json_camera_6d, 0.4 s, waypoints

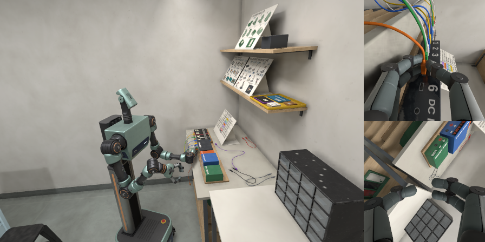R -1 357 1263, 74 37 56, 20 -92 35, 24, tips 0 -21 130, 12 20 131, -12 20 131. L 136 281 1864, 30 -20 93, 4 -97 -22, 2, tips 0 9 145, 12 -9 146, -12 -11 147. Base. Camera 1800, -8 -93 -35
{"right": {"position": [-0.001, 0.357, 1.263], "rotation": [-0.640, 0.148, 0.754, 0.199, -0.916, 0.349], "gripper": 0.024, "thumb": [0.000, -0.021, 0.130], "index": [0.012, 0.020, 0.131], "middle": [-0.012, 0.020, 0.131]}, "left": {"position": [0.136, 0.281, 1.864], "rotation": [-0.954, -0.104, 0.280, 0.042, -0.975, -0.220], "gripper": 0.002, "thumb": [0.000, 0.009, 0.145], "index": [0.012, -0.009, 0.146], "middle": [-0.012, -0.011, 0.147]}, "base": [0.000, 0.000, 0.000]}

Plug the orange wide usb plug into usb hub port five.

{"right": {"position": [0.000, 0.357, 1.263], "rotation": [-0.644, 0.138, 0.753, 0.209, -0.914, 0.346], "gripper": 0.024, "thumb": [0.000, -0.021, 0.130], "index": [0.012, 0.020, 0.131], "middle": [-0.012, 0.019, 0.131]}, "left": {"position": [0.145, 0.280, 1.864], "rotation": [-0.954, -0.105, 0.281, 0.042, -0.974, -0.221], "gripper": 0.000, "thumb": [0.000, -0.009, 0.135], "index": [0.012, 0.006, 0.140], "middle": [-0.012, 0.005, 0.140]}, "base": [0.000, 0.000, 0.000]}
